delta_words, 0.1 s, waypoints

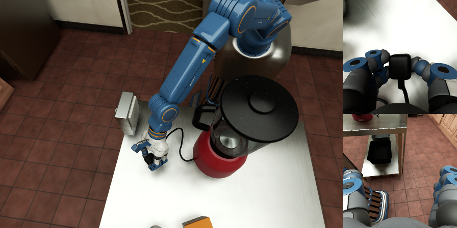R 46 532 990, -23 45 -86, -96 4 28, 115, tips 0 -72 116, 15 70 117, -15 70 117. L -62 659 163, -22 86 -46, -70 19 69, 26, tips 0 26 115, 16 -24 117, -15 -22 117. Camera 725, 2 89 46, 100 -2 0

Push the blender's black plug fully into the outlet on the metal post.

R near 1 L right 4 up 1 away 38 cw 14 close 14t500477486i500519490m500518490
